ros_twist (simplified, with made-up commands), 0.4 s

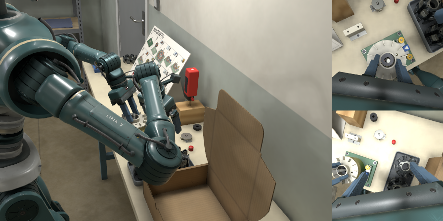R 417 -178 149, 36 10 -93, 26 -97 0, 110. L 401 -5 93, 23 -33 -92, -82 -57 0, 40. Base. Camera -123 -945 720, 51 71 -49, 82 -57 3

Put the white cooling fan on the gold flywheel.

right_twist: {linear: {x: 0.000, y: 0.000, z: 0.000}, angular: {x: 0.00, y: 0.00, z: 0.00}}
right_gripper: {position: 0.110}
left_twist: {linear: {x: 0.000, y: 0.000, z: -0.023}, angular: {x: 0.00, y: 0.00, z: 0.00}}
left_gripper: {position: 0.029}
cmd_vel: {linear: {x: 0.000, y: 0.000}, angular: {z: 0.000}}
